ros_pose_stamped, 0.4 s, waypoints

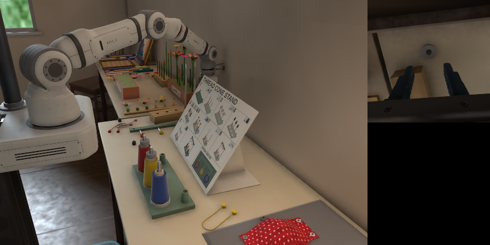R 727 333 96, 6 0 -100, 0 -100 0, 46. Base. Camera 156 -894 576, 31 86 -41, 94 -34 1
pose: {position: {x: 0.7273, y: 0.3329, z: 0.0960}, orientation: {x: -1.000, y: 0.000, z: -0.029, w: 0.000}}
gripper: {position: 0.0460}
base: {forward: 0.0000, left: 0.0000, turn_left: 0.000}

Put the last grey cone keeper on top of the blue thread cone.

pose: {position: {x: 0.7383, y: 0.3337, z: 0.0142}, orientation: {x: -0.999, y: 0.000, z: -0.034, w: 0.000}}
base: {forward: 0.0001, left: 0.0000, turn_left: 0.000}
